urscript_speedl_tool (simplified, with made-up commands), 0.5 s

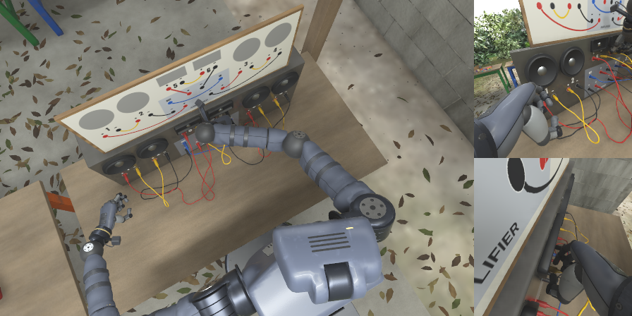R -89 1120 488, -35 88 33, 89 20 40, 9, tips 14 31 106, 17 65 109, 6 44 65, -10 42 57, -22 40 52. L -423 1150 155, 43 81 40, 27 31 -91, 11, tips 17 -28 106, 17 -66 108, 6 -44 74, -10 -40 66, -21 -39 59. Base. Camera 1355, 0 96 29, 100 0 0

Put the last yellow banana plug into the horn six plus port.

right: speedl(in_tool([-0.018, 0.109, -0.102, 0.19, 0.18, -0.57]), a=5)
right: rq_move(224)
right: set_thumb([0.002, 0.003, -0.002])
right: set_index([0.001, -0.003, 0.000])
right: set_middle([0.000, 0.000, 0.011])
right: set_ring([0.000, -0.004, 0.016])
right: set_little([-0.001, 0.000, 0.007])
left: speedl(in_tool([0.000, 0.000, 0.000, 0.00, 0.00, 0.00]), a=5)
left: rq_move(225)
left: set_thumb([0.000, 0.000, 0.000])
left: set_index([0.000, 0.000, 0.000])
left: set_middle([0.000, 0.000, 0.000])
left: set_ring([0.000, 0.000, 0.000])
left: set_little([0.000, 0.000, 0.000])
set_base([0.000, 0.000, 0.000])
